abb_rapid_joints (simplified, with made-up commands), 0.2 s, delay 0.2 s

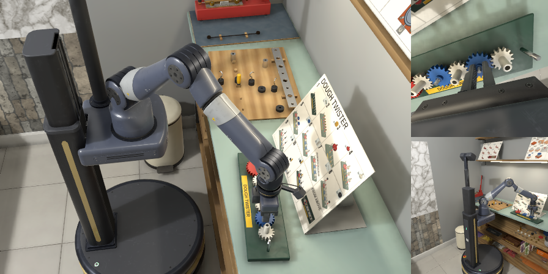R joints 49 57 60 0 63 -41, 439 -433 57, 0 0 -100, -13 -99 0, 15. Torso joints 503. Base. Camera 192 -1176 1162, 7 70 -71, 99 -12 -2
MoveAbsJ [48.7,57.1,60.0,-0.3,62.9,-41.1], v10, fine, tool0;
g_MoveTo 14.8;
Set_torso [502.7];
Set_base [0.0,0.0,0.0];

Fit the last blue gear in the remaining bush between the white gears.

MoveAbsJ [48.6,57.2,60.3,-0.3,62.4,-41.0], v10, fine, tool0;
g_MoveTo 9.8;
Set_base [0.0,0.1,0.0];
